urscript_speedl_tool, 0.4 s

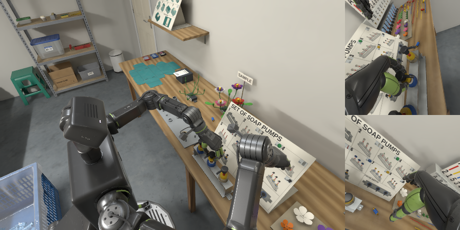R 260 580 366, 0 100 0, 89 0 45, 96, tips 15 -12 123, 21 106 124, 4 106 125, -13 107 122, -28 104 102. L 116 718 536, 2 100 -1, -83 2 56, 21, tips 15 -31 124, 23 -68 125, 6 -66 125, -10 -43 56, -22 -42 51. Base. Camera 849, -6 65 76, 100 9 0

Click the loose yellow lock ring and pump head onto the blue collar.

speedl(in_tool([0.000, 0.000, 0.000, 0.00, 0.00, 0.00]), a=5) # right
rq_move(0) # right
set_thumb([0.000, 0.000, 0.000]) # right
set_index([0.000, 0.000, 0.000]) # right
set_middle([0.000, 0.000, 0.000]) # right
set_ring([0.000, 0.000, 0.000]) # right
set_little([0.000, 0.000, 0.000]) # right
speedl(in_tool([0.001, 0.001, 0.011, 0.00, 0.00, 0.00]), a=5) # left
rq_move(239) # left
set_thumb([0.000, 0.000, 0.000]) # left
set_index([0.000, 0.000, 0.000]) # left
set_middle([0.000, 0.000, 0.000]) # left
set_ring([0.000, 0.000, 0.000]) # left
set_little([0.000, 0.000, 0.000]) # left
set_base([0.000, 0.000, 0.000])
